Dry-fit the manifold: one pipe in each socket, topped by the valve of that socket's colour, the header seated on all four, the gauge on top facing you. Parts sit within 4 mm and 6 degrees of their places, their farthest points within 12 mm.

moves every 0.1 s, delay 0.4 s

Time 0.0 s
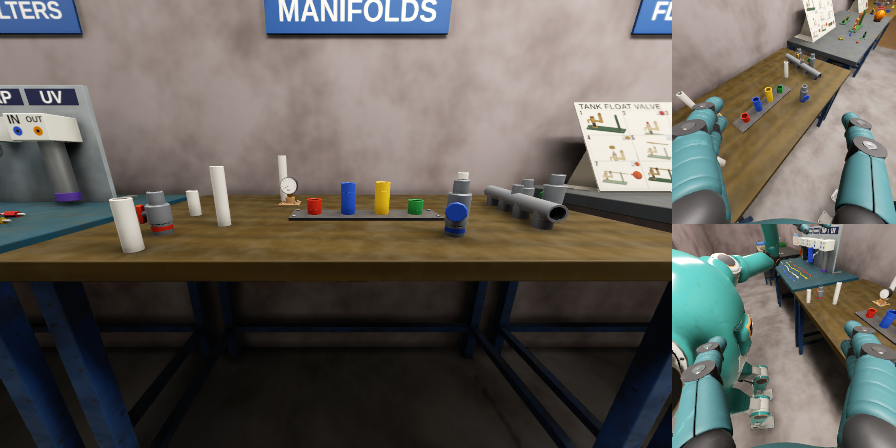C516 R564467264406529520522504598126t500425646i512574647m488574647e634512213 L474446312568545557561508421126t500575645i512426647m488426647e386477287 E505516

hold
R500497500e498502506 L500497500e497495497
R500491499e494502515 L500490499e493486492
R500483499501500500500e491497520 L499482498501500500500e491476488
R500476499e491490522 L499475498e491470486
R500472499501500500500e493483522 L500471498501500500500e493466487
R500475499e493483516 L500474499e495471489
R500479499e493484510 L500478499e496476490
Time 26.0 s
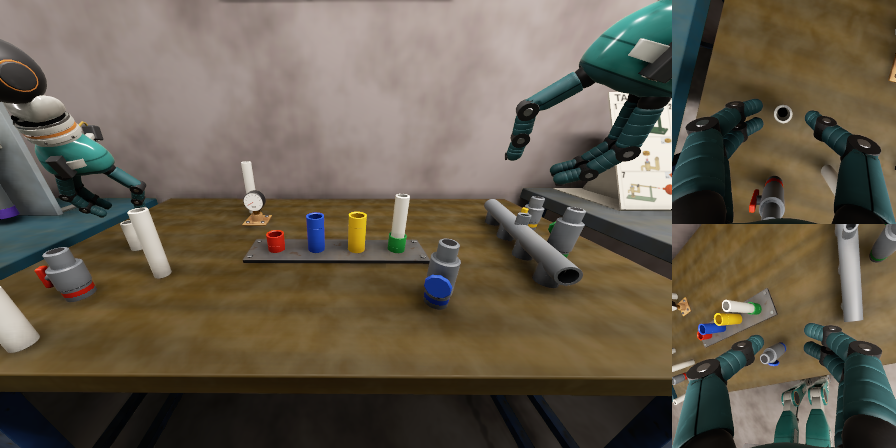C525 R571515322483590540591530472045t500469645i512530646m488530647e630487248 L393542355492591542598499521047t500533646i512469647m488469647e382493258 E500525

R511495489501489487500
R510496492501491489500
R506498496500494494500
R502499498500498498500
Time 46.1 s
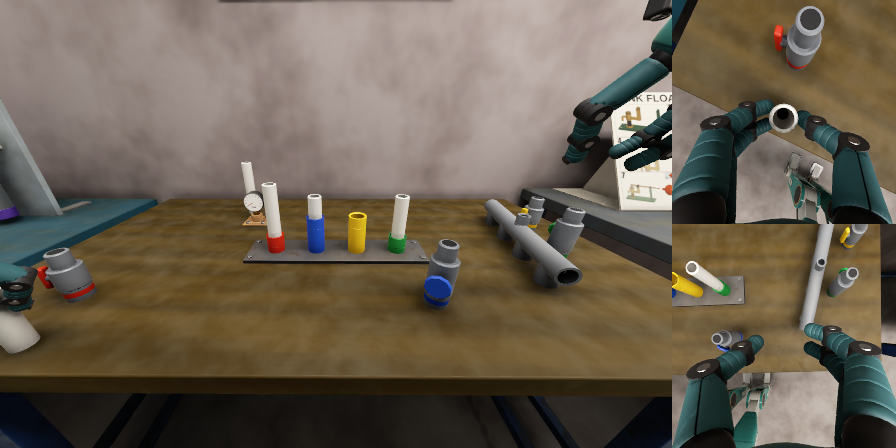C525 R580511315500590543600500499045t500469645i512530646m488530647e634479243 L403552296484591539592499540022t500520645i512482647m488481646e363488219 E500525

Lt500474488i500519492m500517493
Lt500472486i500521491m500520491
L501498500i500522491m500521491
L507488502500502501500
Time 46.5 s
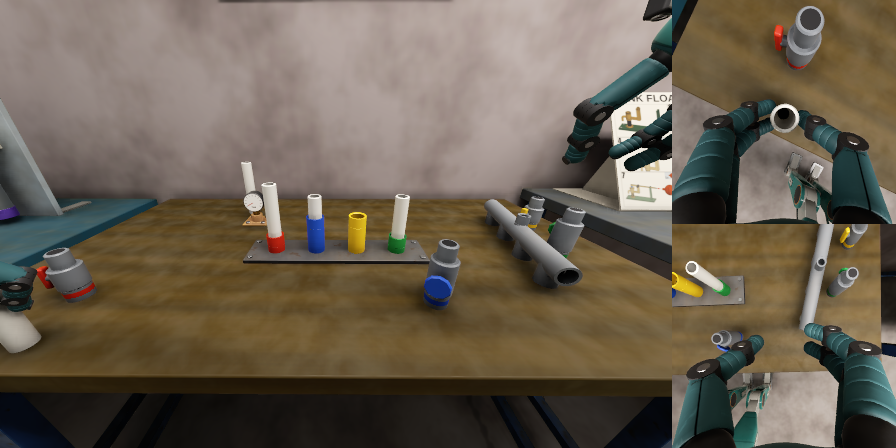C525 R580511315500591543600500499045t500469645i512530646m488530647e634479243 L403552296484591539592499540018t500519645i512484646m488484646e363487219 E500525

L515478505500503501500
L529476509499505500500
L542480512499507500500
L548484514499507500500
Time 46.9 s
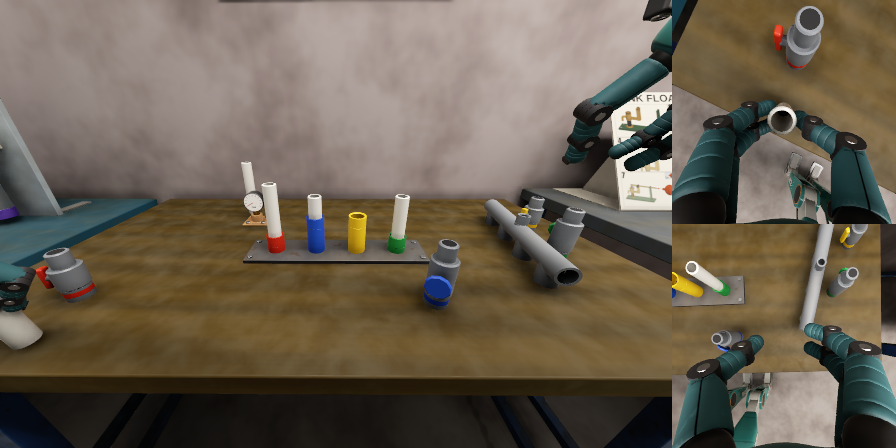C525 R580511315500591543600500499045t500469645i512530646m488530647e634479243 L405550296484591539592500539016t500517644i512484646m488484646e363487220 E500525

L549487515499507500500
L550488515499507500500
L549488515499507500500
L549489517499508500500e533507545
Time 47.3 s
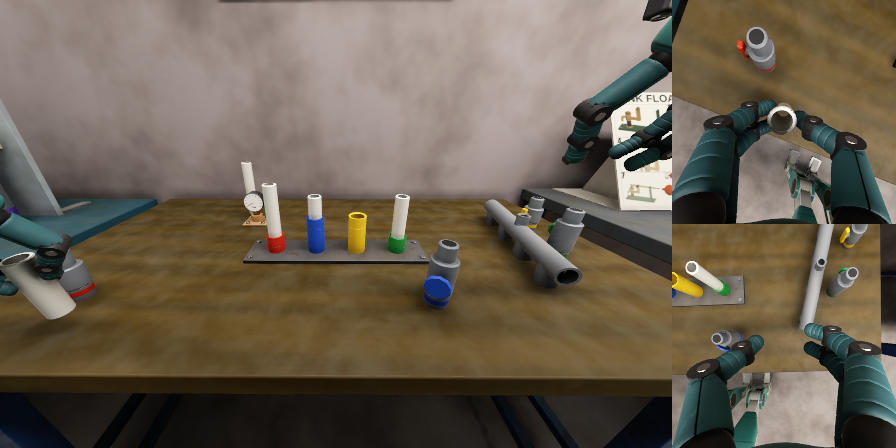C525 R580511315500591543600500499045t500469645i512530646m488530647e634479243 L420541300487591539595501531016t500517644i512484646m488484646e368494233 E500525

L548489518499508500500e530490544
L547489520499507500500e530484542
L546489522500507500500
L546490523500508499500e536490534
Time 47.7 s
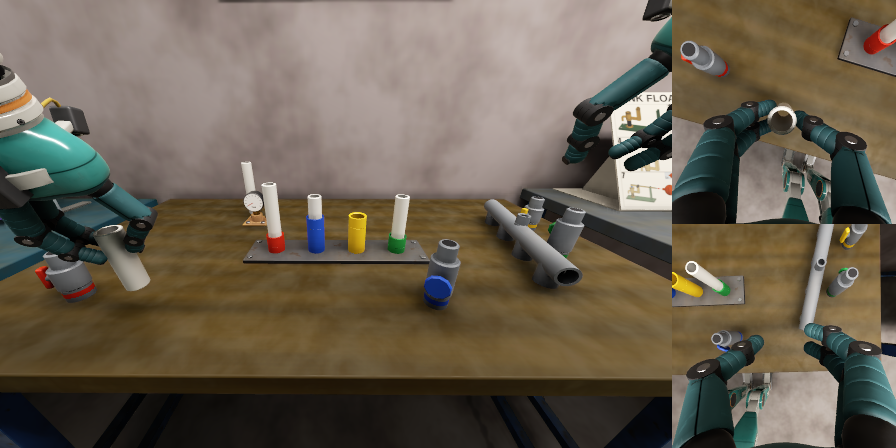C525 R580511315500591543600500499045t500469645i512530646m488530647e634479243 L442536307491592539598501520016t500517644i512484646m488484646e382501254 E500525

L545489524499508499500e535484531
L544489526499507500500e538486528
L544490527500507500500
L542491528500508500500
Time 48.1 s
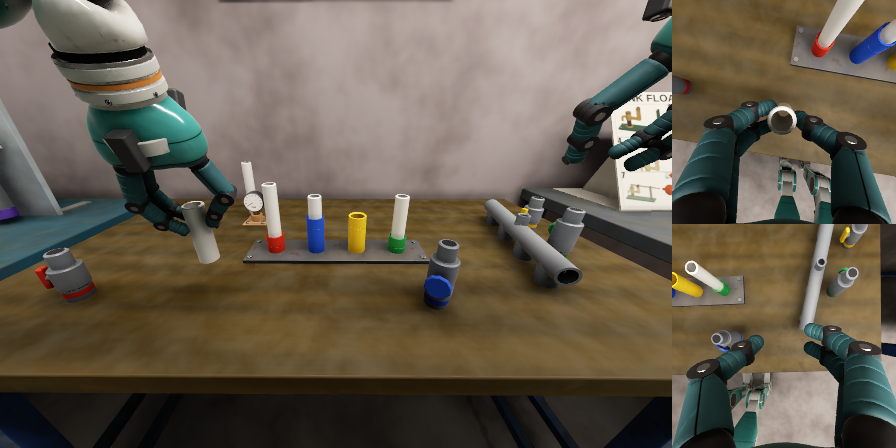C525 R580511315500591542600500499045t500469645i512530646m488530647e634479243 L462531316495592539600502509016t500517644i512484646m488484646e396495271 E500525

L542491528499508500500
L542490529499507500500
L542491529500507499500
L541492529500507499500
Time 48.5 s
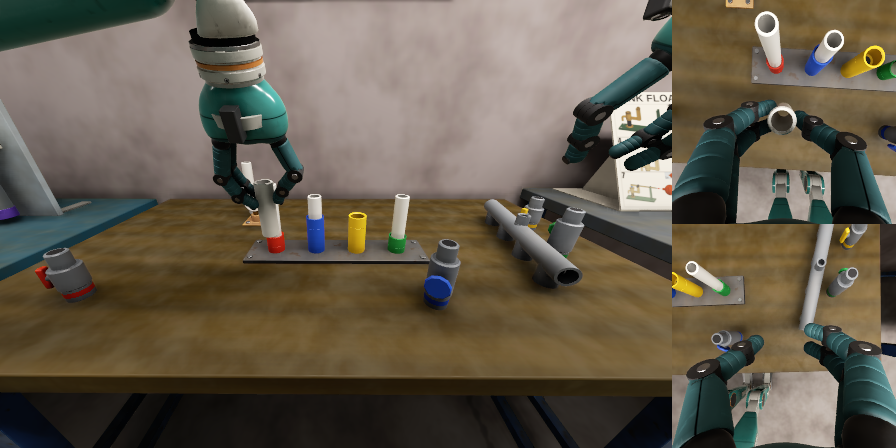C525 R580511315500591542600500499045t500469645i512530646m488530647e634479243 L483526330500593537600502496016t500517644i512484646m488484646e413490282 E500525

L541494529500508500500
L538500527500507500500
L531506522500506500500
L518510513500504500500
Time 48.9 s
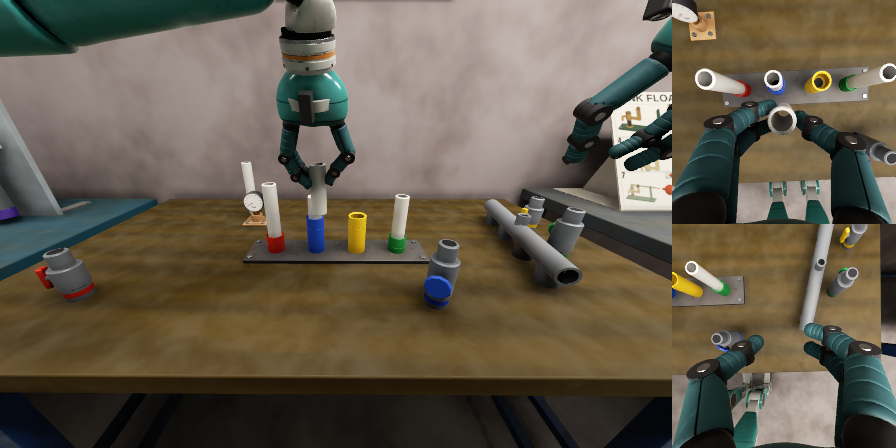C525 R580511315500591543600500499045t500469645i512530646m488530647e634479243 L499523341503593536599501487016t500517644i512484646m488484646e432484288 E500525

L506511505
L500508501
hold
hold
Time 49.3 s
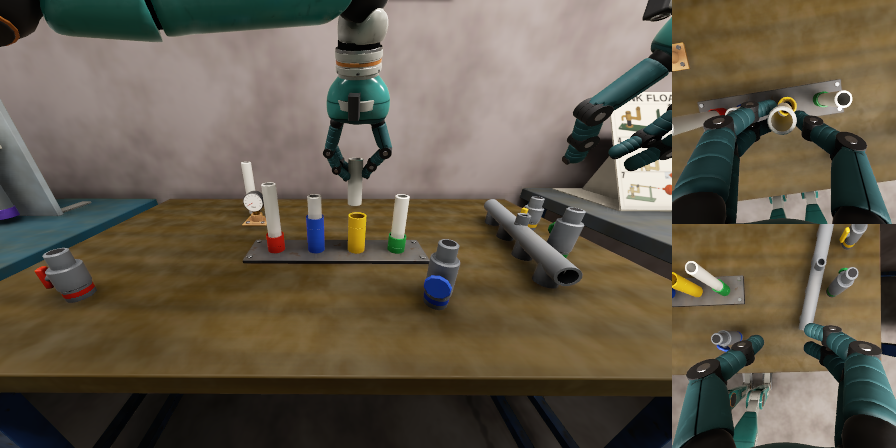C525 R580511315500591543600500499045t500469645i512530646m488530647e634479243 L513525350506594534598502478016t500517644i512484646m488484646e448481289 E500525

L500505500499501500500
L500509499t500475488i500522490m500521490
L500510499499500500500
L500508500
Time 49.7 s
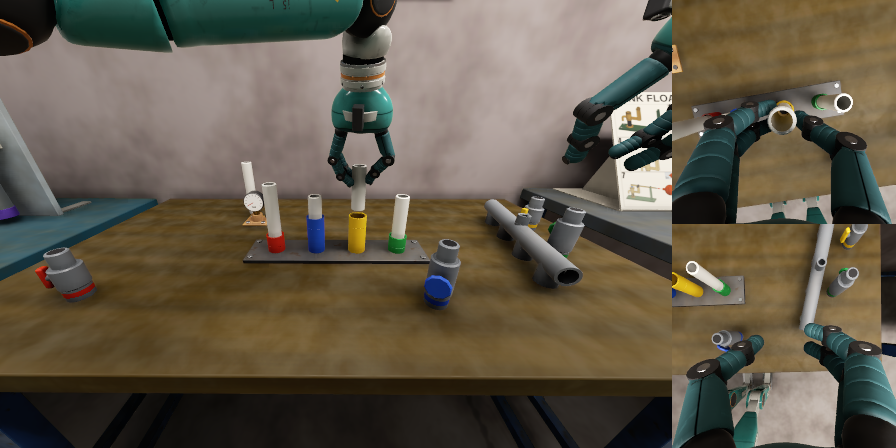C525 R580511315500590543600500499045t500469645i512530646m488530647e634479243 L513527350506594535598501478016t500517644i512484646m488484646e448482289 E500525

L500508500
L500508500
L500510500
L500512500499500501500
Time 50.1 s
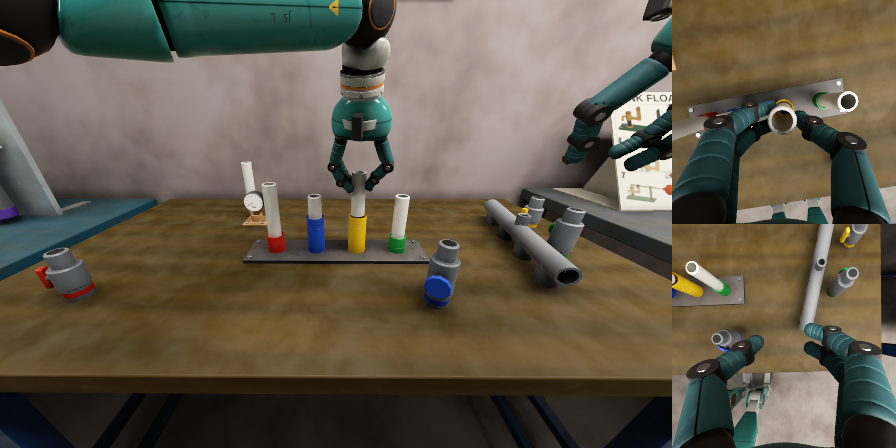C525 R580511315500591543600500499045t500469645i512530646m488530647e634479243 L513531350507594533597501478016t500517644i512484646m488484646e449484288 E500525

L500513499
L500515499
L500517499
L500518499t500474487m500520492
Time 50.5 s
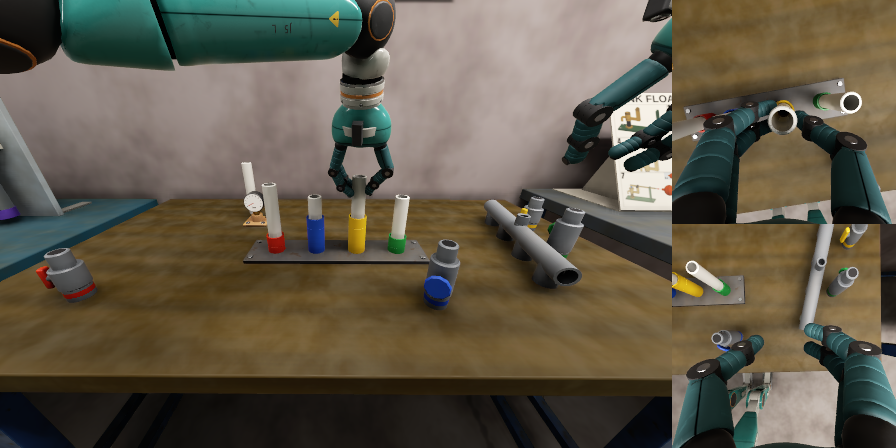C525 R580511315500590543600500499045t500469645i512530646m488530647e634479243 L513532351507594534597501478016t500517644i512484646m488484645e449485288 E500525

L499518500
L499517499
L500515499
hold
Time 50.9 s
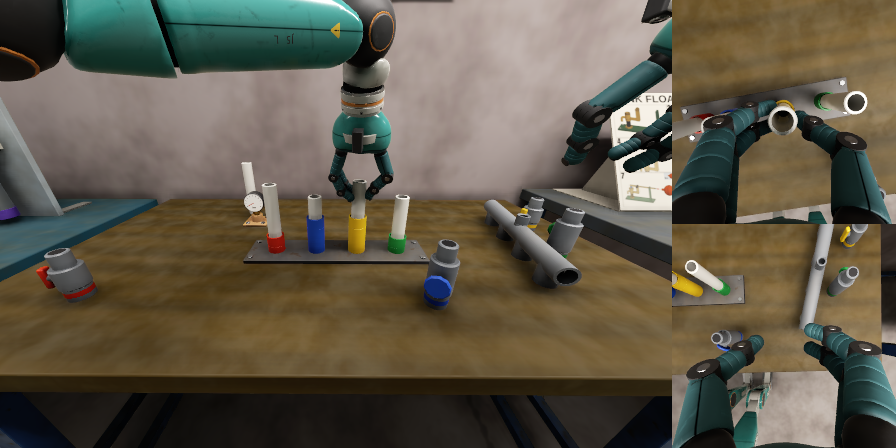C525 R580512315500591542600500499045t500469645i512530646m488530647e634479243 L513535351506594534597501478016t500517644i512484646m488484645e449486288 E500525

hold
L499509499t500481492i500517494m500515495
L499505499t500493498i500506499m500506499e501505499
L499503500t500501500i500499500m500499500
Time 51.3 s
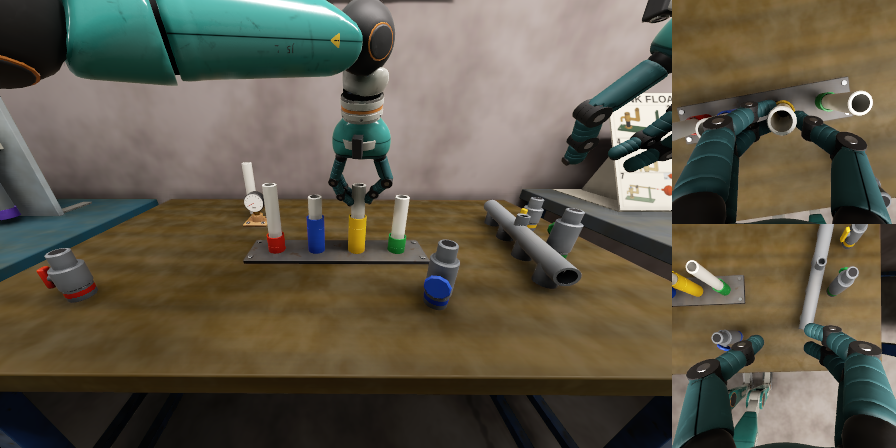C525 R580511315500590543600500499045t500469645i512530646m488530647e634479244 L513536351506594534597502478015t500516644i512484646m488484645e449487288 E500525

L500502500t500502500i500498500m500498500
L500502499t500503500i500497500m500497500
Lt500503500i500496500m500496500
L500501500t500506500i500493500m500494500
hold
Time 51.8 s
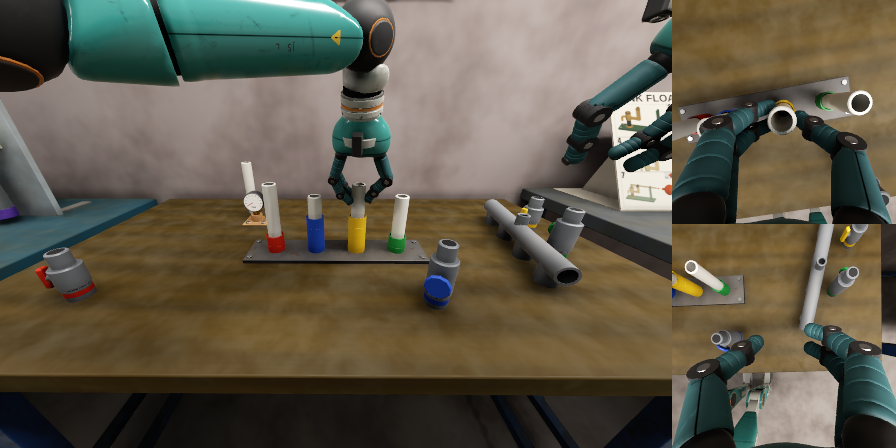C525 R580511315500591542600500499045t500469645i512530646m488530647e634479243 L513536351506594533597502477019t500519644i512482646m488483646e449487288 E500525

Lt500504501i500496500
L500498500t500505501i500496500m500495501
L500486500t500506501i500495500m500494501
L497473499
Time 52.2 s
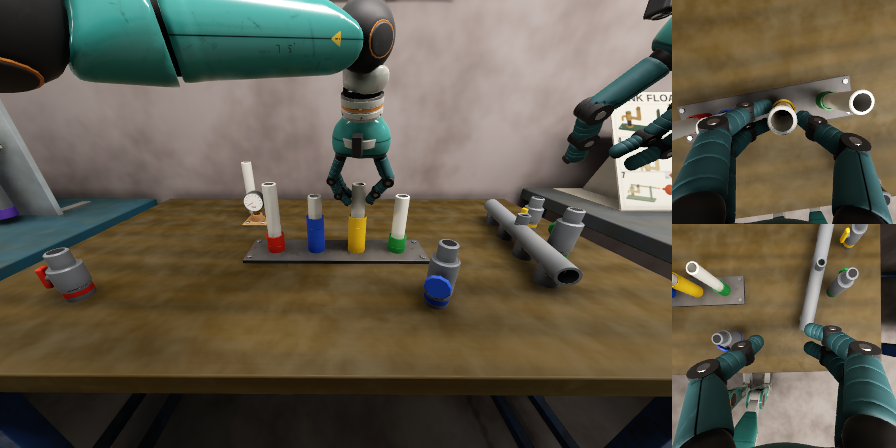C525 R580511315500590543600500499045t500469645i512530646m488530647e634478243 L513536350506594533597502478029t500523645i512477646m488478646e449487288 E500525

L484471492500502500500
L469478485499504500500
L457490481499504500500
L454497479499505499500
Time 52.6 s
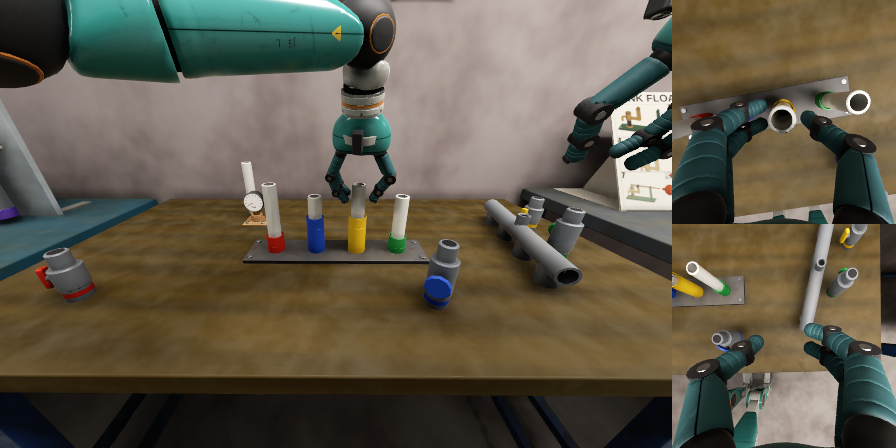C525 R580511315500590543600500499045t500469645i512530646m488530647e634478243 L513532350506594533597502478040t500529646i512472646m488472647e449484288 E500525

L452503477498505500500e446511488
L452503477498505500500e449510484
L452504478499505500500
L451504479499505500500
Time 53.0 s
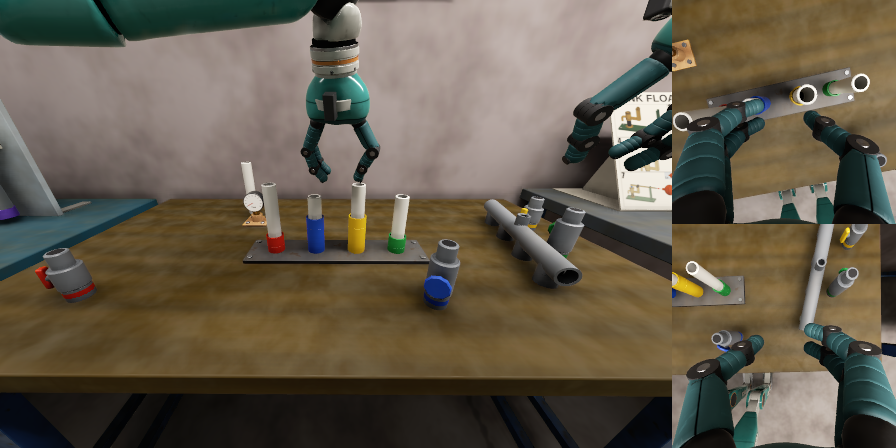C525 R580511315500590543600500499045t500469645i512530646m488530647e634479243 L499524344508594533596502472044t500531646i512470646m488470647e428484287 E500525

L451505480499505500500
L451504482499505500500
L450504484499505500500
L449504485499505500500
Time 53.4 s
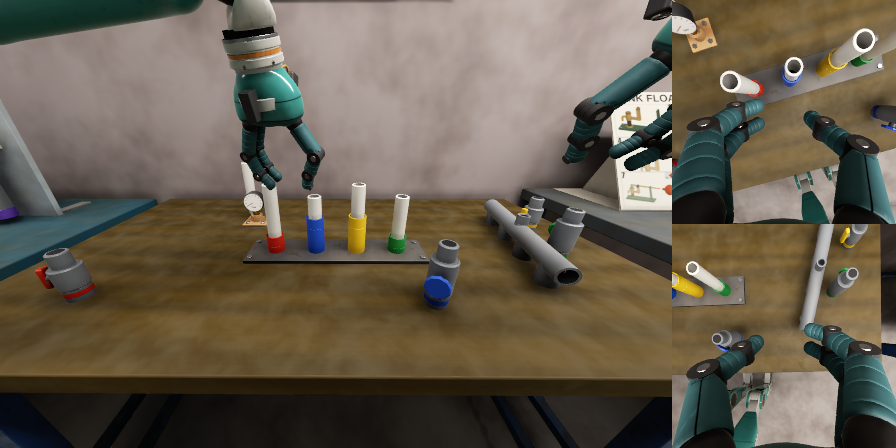C525 R580511315500590543600500499045t500469645i512530646m488530647e634479243 L475525332511594531593501464044t500531646i512470646m488470647e406487279 E500525

L448504486499505500500
L448504489499505500500
L448504491499505500500
L447504493499505500500
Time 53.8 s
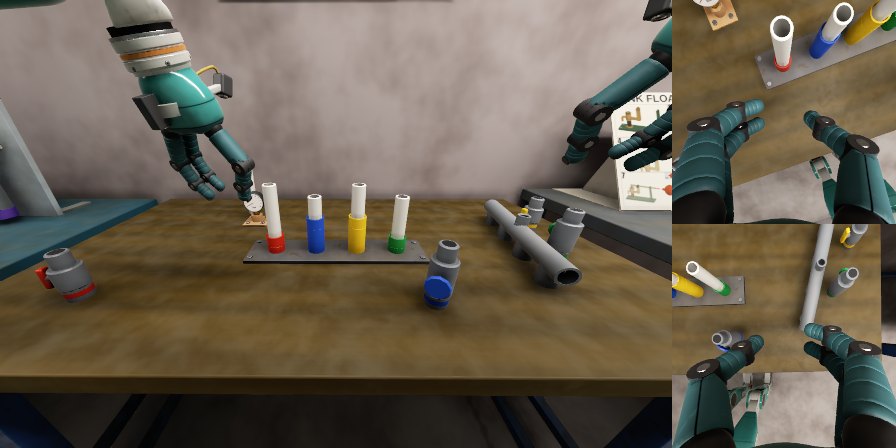C525 R580511315500590543600500500045t500469645i512530646m488530647e634479243 L456526326513595530591501458044t500531646i512470646m488470647e386486265 E500525

L446504495499505500500
L447505496499504500500
L447506496500504500500
L448508496500505500500
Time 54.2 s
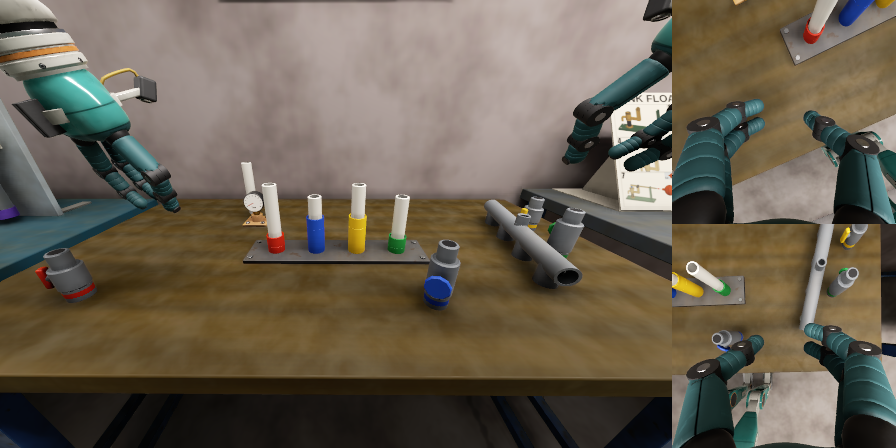C525 R580511315500590543600500499045t500469645i512530646m488530647e634479243 L431528321516595528587500450044t500531646i512470646m488470647e373480249 E500525

L454513497500505500500
L464517498500504500500
L479518498500503500500
L492514499
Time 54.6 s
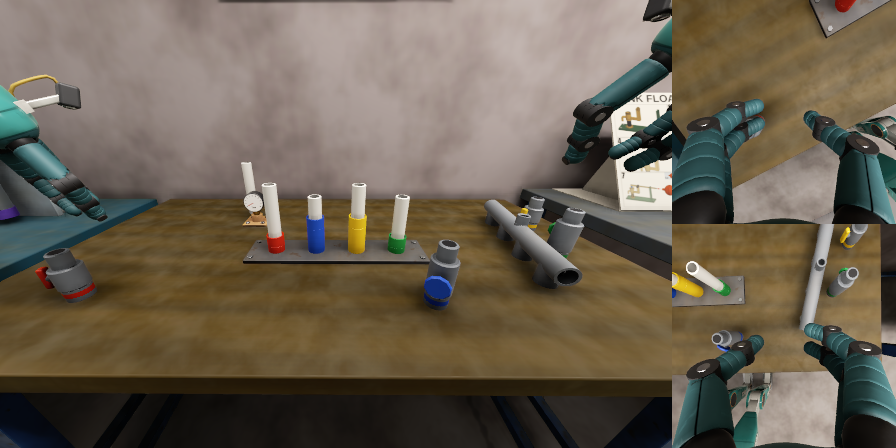C525 R580511315500590543600500499045t500469645i512530646m488530647e634479243 L411530319518595527584500445044t500531646i512470646m488470647e366474236 E500525

L500508500
hold
hold
hold
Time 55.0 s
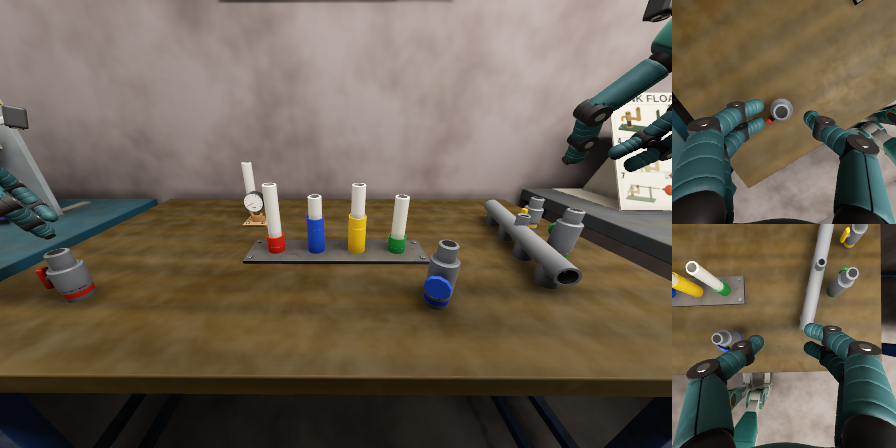C525 R580511315500590543600500499045t500469645i512530646m488530647e634479243 L398537318520595526580499441044t500531646i512470646m488470647e365475232 E500525

L500508500t500495500i500505500m500506500
L500515500
L500519500t500495500i500505500
L500519500t500495500i500505500m500506500
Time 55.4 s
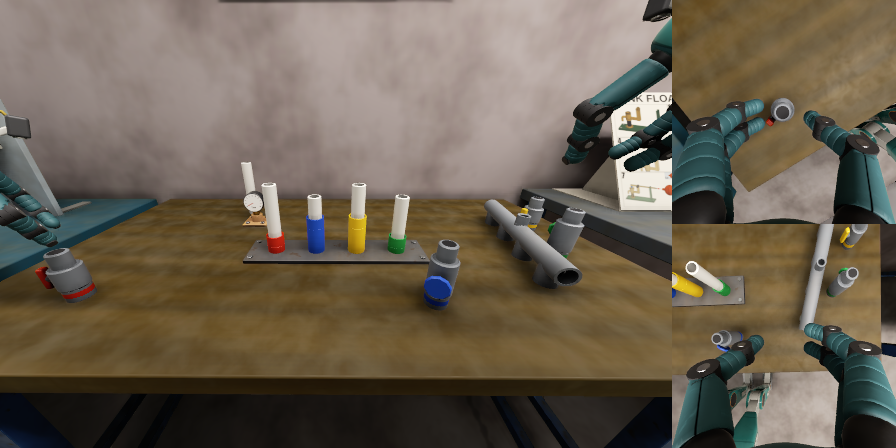C525 R580511315500590543600500499045t500469645i512530646m488530647e634479243 L398538318519595526581500441044t500531646i512470646m488470647e365475232 E500525

L500517500t500495500i500505500m500506500
L500512500t500495500i500505500m500506500
L500506500t500495500i500505500m500506500
Lt500495500i500505500m500506500
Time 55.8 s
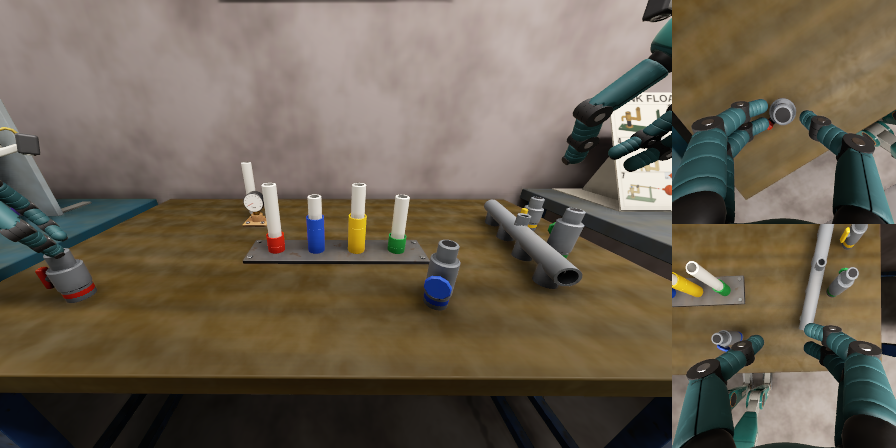C525 R580511315500591543600500499045t500469645i512530646m488530647e634479243 L398545318520595526581499441032t500525646i512475646m488477647e365479233 E500525

Lt500499500i500505500m500503500
Li500505500m500500499
L500500500499500500500t500494498i500503499m500505498
Lt500482493i500510496m500513495
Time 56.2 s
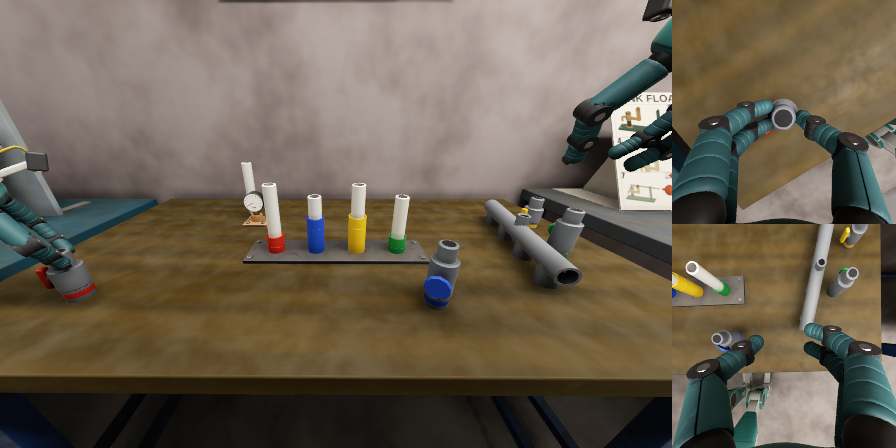C525 R580511315500590543600500499045t500469645i512530646m488530647e634479243 L398548318519595526581499441021t500520646i512481646m488482647e366481233 E500525

Lt500477490i500514494m500518493
hold
Lt500480491
hold
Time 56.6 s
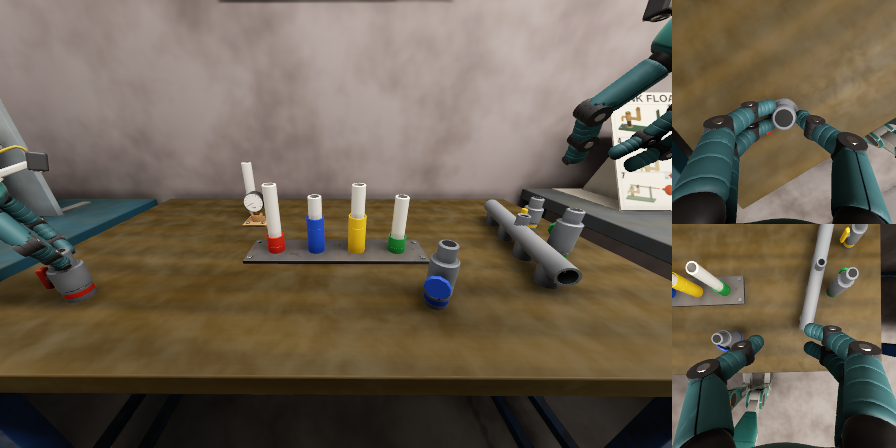C525 R580511315500591543600500499045t500469645i512530646m488530647e634479243 L398548318520595525581499441018t500519646i512483647m488484647e366481233 E500525

L501498500i500515494
L505488502500496500500
L511476505500491500500
L521471510500486500500
L530474513499483500500
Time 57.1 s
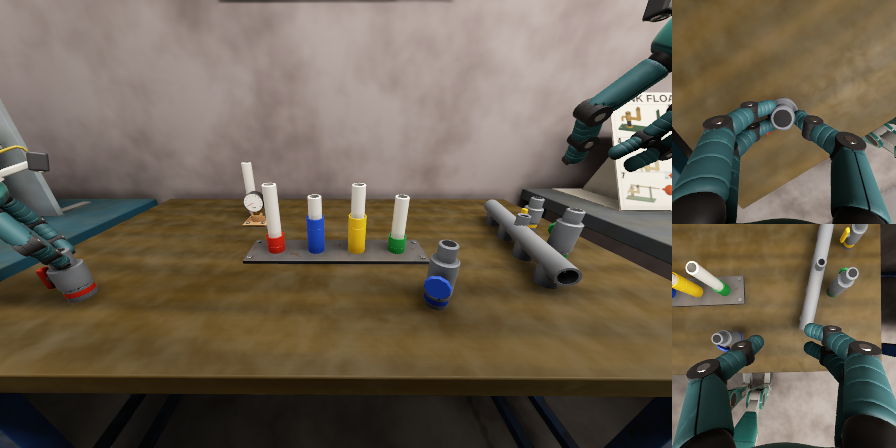C525 R580511315500591543600500499045t500469645i512530646m488530647e634479243 L398548318520595525581499441017t500518645i512483646m488484647e366481233 E500525

L535477515499482500500
L536478517499481500500
L537479517499481500500
L537480516500481501500
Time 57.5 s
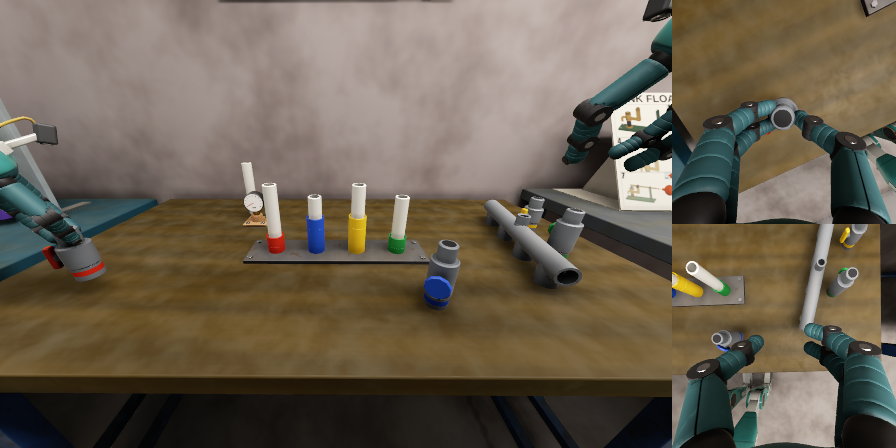C525 R580511315500590543600500499045t500469645i512530646m488530647e634479243 L407537322515595527590499457017t500518645i512484646m488484646e367479238 E500525

L537480516500482501500
L537480516499482500500
L537480516499481500500
L536480516500481501500
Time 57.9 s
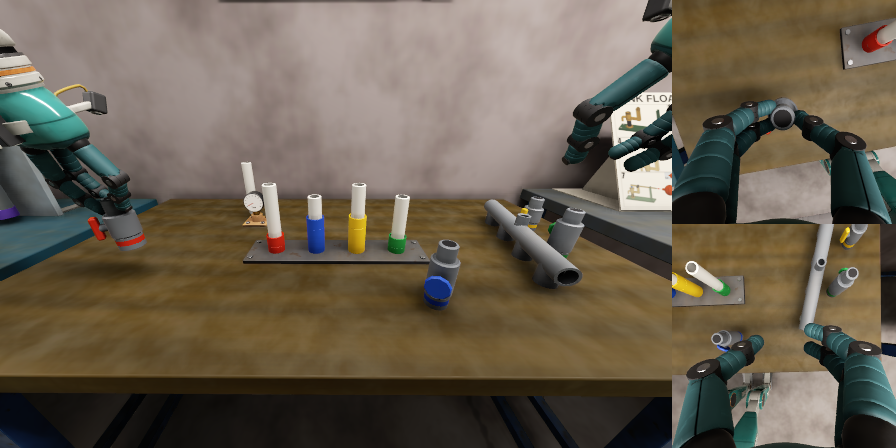C525 R580511315500591543600500499045t500469645i512530646m488530647e634479243 L422528329506595529599499484017t500518645i512484646m488484646e375481252 E500525

L537480516500482501500
L537481516499482500500
L537481516499481500500e541486530
L536480516500481501500e541478526
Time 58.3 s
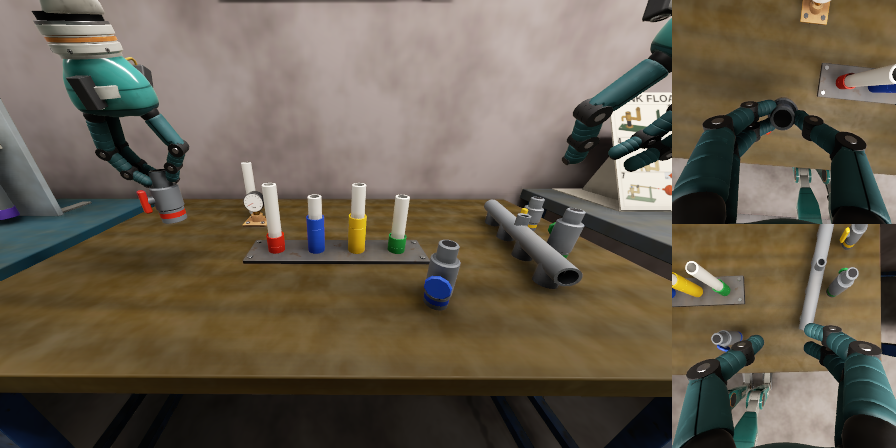C525 R580511315500591543600500499045t500469645i512530646m488530647e634479243 L438520336497596529599500512017t500518645i512484646m488484646e389481268 E500525

L536481516500482501500e542472522
L537482516500482501500e545470519
L536487516500482501500e548475516
L534492515500484501500e549484513
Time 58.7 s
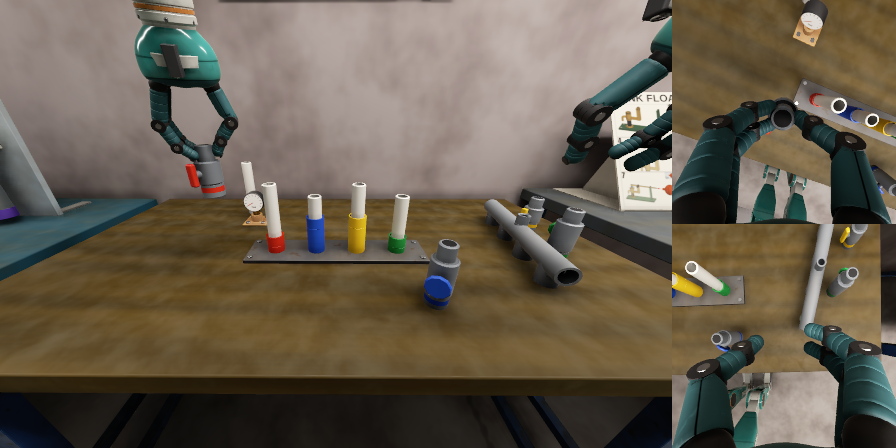C525 R580511315500591542600500499045t500469645i512530646m488530647e634479243 L453511343489596525592501539017t500518645i512484646m488484646e406475281 E500525

L522501510500489500500
L509510504500493500500
L501509501
hold
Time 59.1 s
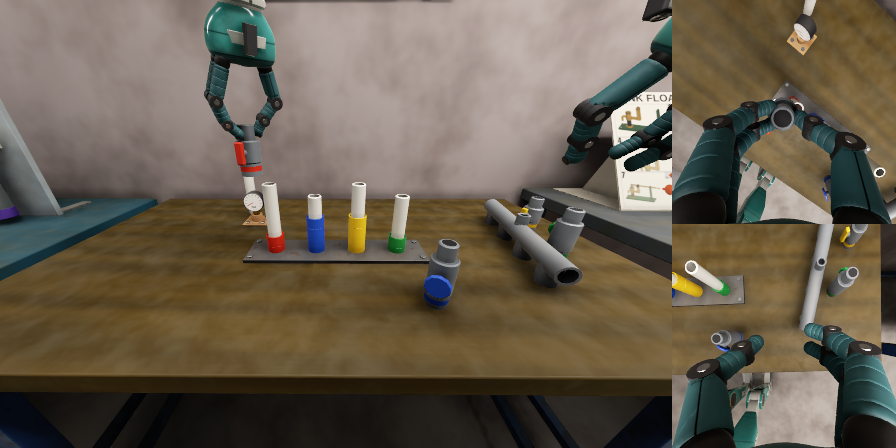C525 R580511315500591543600500499045t500469645i512530646m488530647e634479243 L469505350481596520579503561017t500518645i512484646m488484646e427464288 E500525

hold
hold
L500504500501500500500
L500508499503501499500
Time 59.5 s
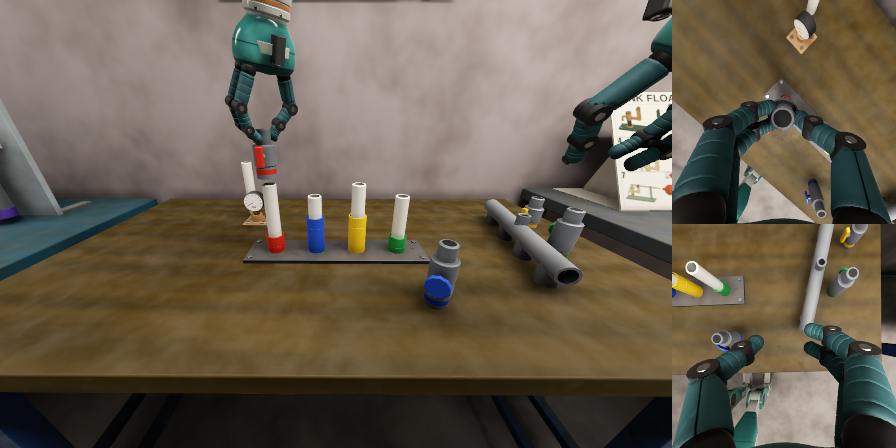C525 R580511315500591543600500499045t500469645i512530646m488530647e634479243 L471508351480596519575503566017t500518645i512484646m488484646e431466289 E500525

L500509499
L499508500
L500508500
L500508500
L500509500t500479491i500516493
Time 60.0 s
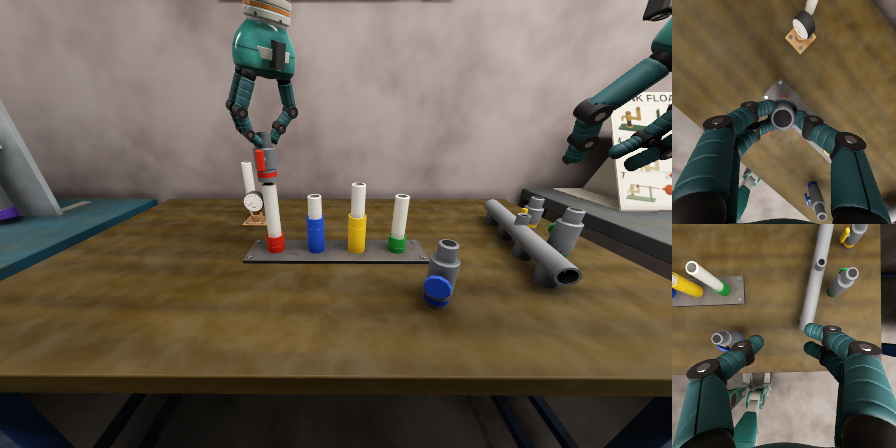C525 R580511315500591543600500499045t500469645i512530646m488530647e634479243 L471510351481596521575500566017t500518645i512484646m488484646e428467289 E500525

L500511500t500477489i500518492m500519493
L500513500t500474488i500520491m500521492
L500515499t500473486i500521490m500522491
L500516500
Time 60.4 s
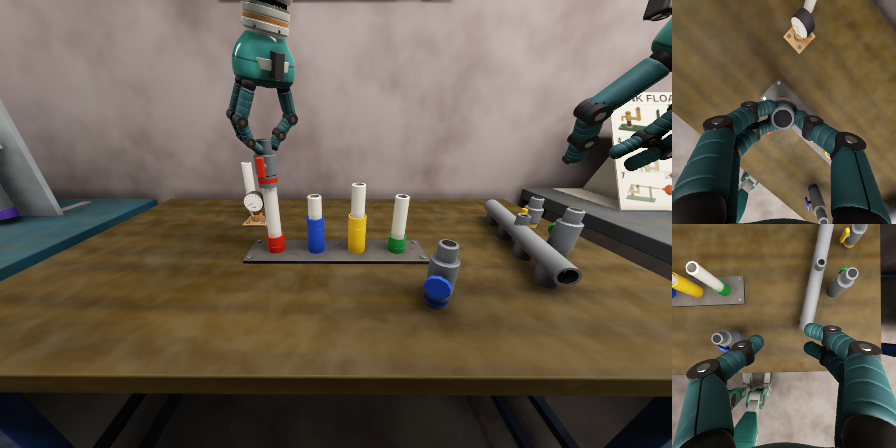C525 R580511315500590543600500499045t500469645i512530646m488530647e634479243 L471513351481596522575500566017t500518645i512484646m488484646e428469289 E500525

L499517500
L499516500
L499515500
L499514500i500520492
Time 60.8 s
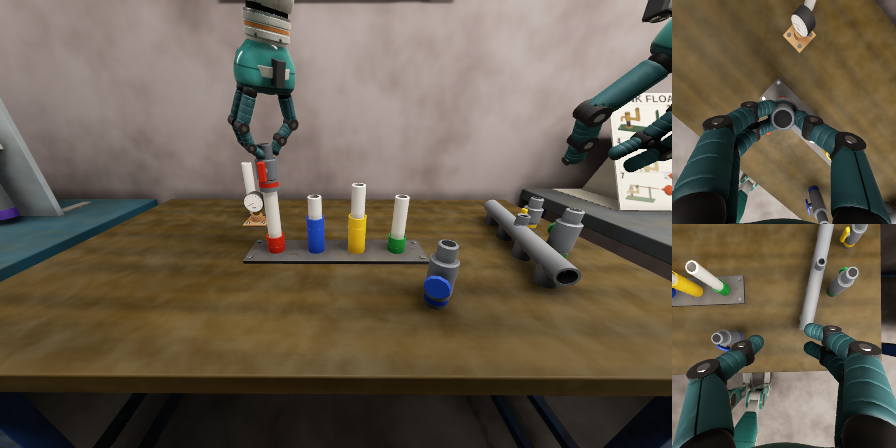C525 R580512315500591543600500499045t500469645i512530646m488530647e634479243 L471515351481596522575500566016t500517645i512484646m488484646e428470289 E500525

hold
hold
hold
L499509501t500479491i500515495m500517494
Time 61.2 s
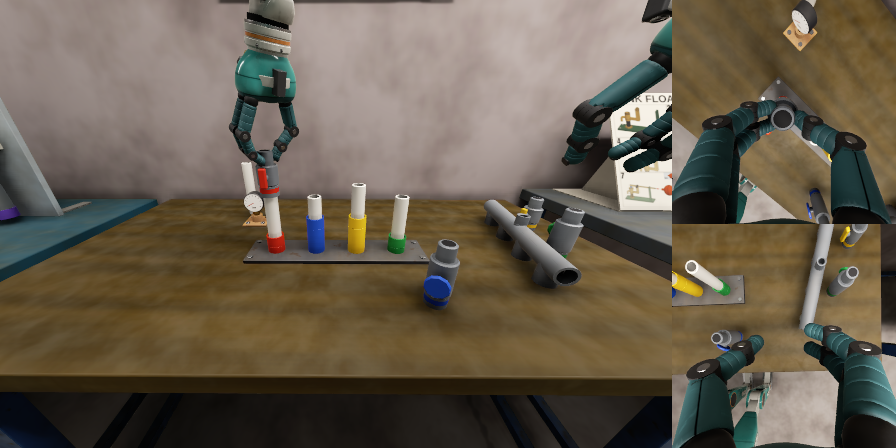C525 R580511315500590543600500499045t500469645i512530646m488530647e634479244 L471517351481596522575500566016t500517645i512484645m488484646e428471289 E500525

L499505501t500493497i500505498m500506498
L499503500t500501500i500499500m500499500
L499501500t500502500i500498500m500498500
Lt500503500i500497500m500497500
Lt500504500i500496500m500496500
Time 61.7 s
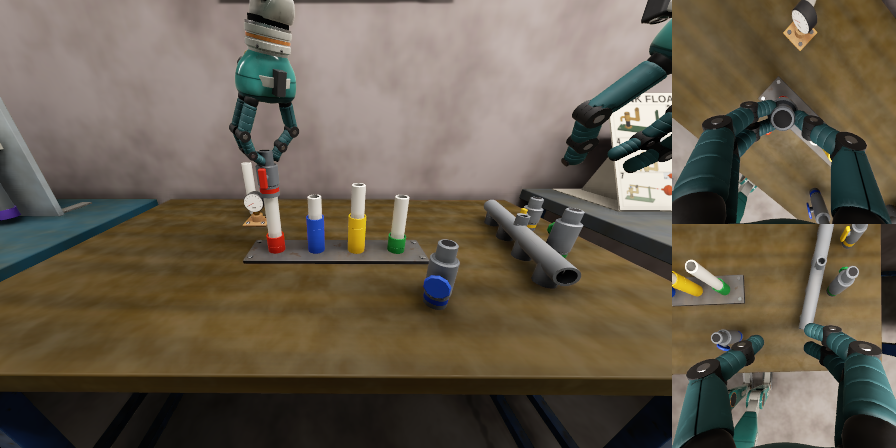C525 R580512315500591542600500499045t500469645i512530646m488530647e634479244 L471517351481596522575500566016t500517645i512484646m488484646e428471289 E500525

L500501500t500506500i500494500m500493500
hold
R498502500 L500498500t500504501i500495501m500495501
R486506500 L498487498501500500500t500507501i500493501m500493501
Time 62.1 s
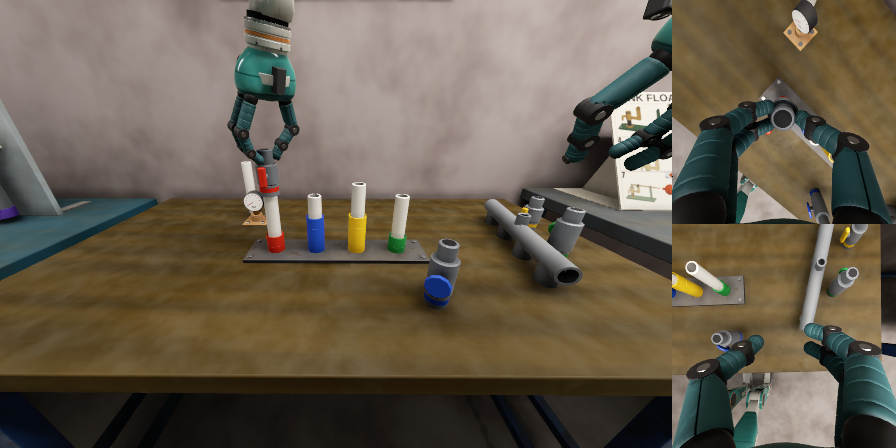C525 R580511315500590543600500499045t500469645i512530646m488530647e634478243 L471517351481596522575500566022t500521645i512481646m488482646e428470289 E500525

R472511500 L493476494502499499500m500494500
R460516501 L480475483503498497500
R453519501 L467481472504498495500
R449520500 L460487466505498494500
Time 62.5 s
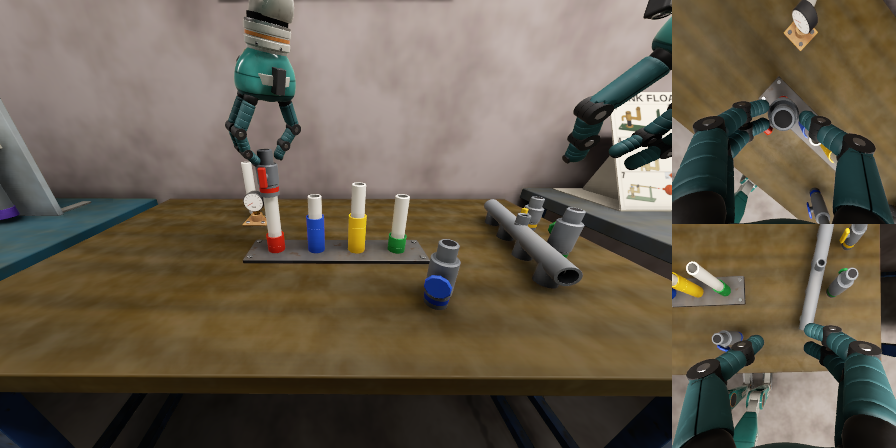C525 R579511315500590543600500499045t500469645i512530646m488530647e633480245 L471516351481596522575500566034t500526645i512475646m488475647e427469288 E500525

R450522500 L458490465505497494500
R455525500500501500500 L459492465505497494500
R462527500 L459493465505498493500
R476525500 L459493465505498493500
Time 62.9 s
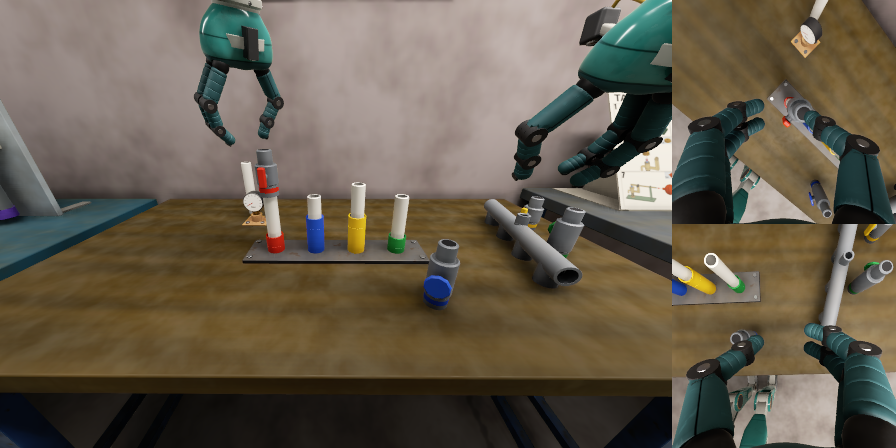C525 R561518315500591543600500499045t500469645i512530646m488530647e622489259 L461506342485595527574492567044t500532646i512470647m488470646e408467282 E500525

R490521500 L458493465505497494500
R499512499 L461493466504497494500
L465494470503498495500
L473496477503499496500
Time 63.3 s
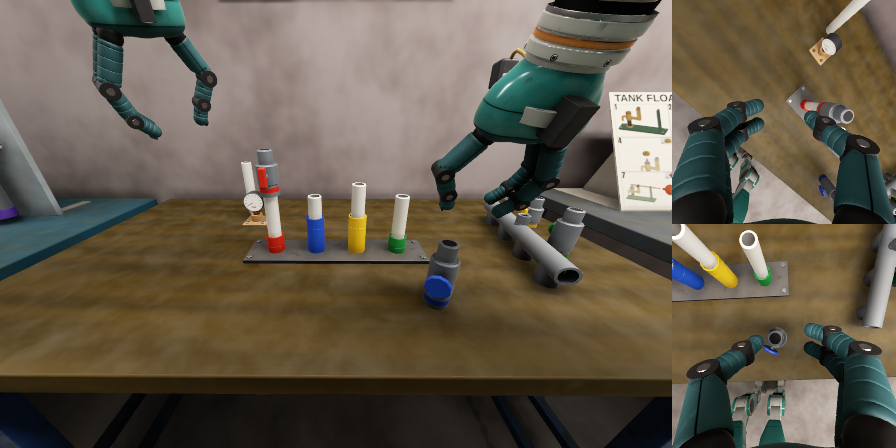C525 R543529316501591543600500499045t500469645i512530646m488530647e610497268 L443502327493593535570480569045t500532646i512470647m488470646e384466265 E500525

L483498486502499497500
L492499494
hold
hold
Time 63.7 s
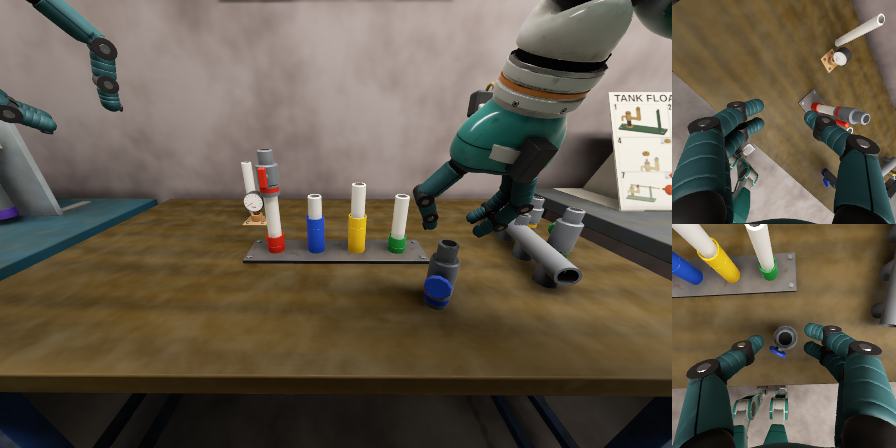C525 R542533316501590543600500499045t500469645i512530646m488530647e610499267 L427499313499591541565469569045t500532646i512470647m488470646e370460242 E500525

L500500500
R500501500t500503500i500497500m500496500
R500507500t500504500i500496500m500495500
R500515500
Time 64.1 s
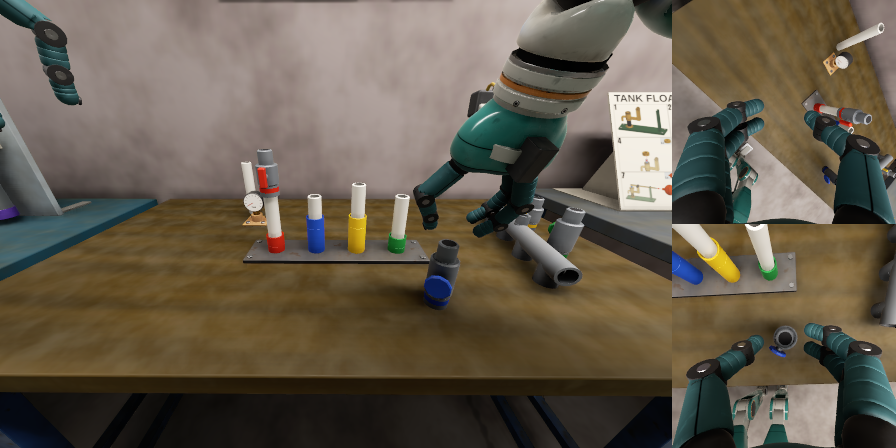C525 R542533315501590543600500499045t500469645i512530646m488530647e610499267 L425499310500591543564467569045t500532646i512470647m488470646e368458238 E500525

R500519500t500504500i500496500m500495500
R499519500t500504500i500496500m500495500
R500516500i500496500m500495500
R500512500t500504500i500496500m500495500
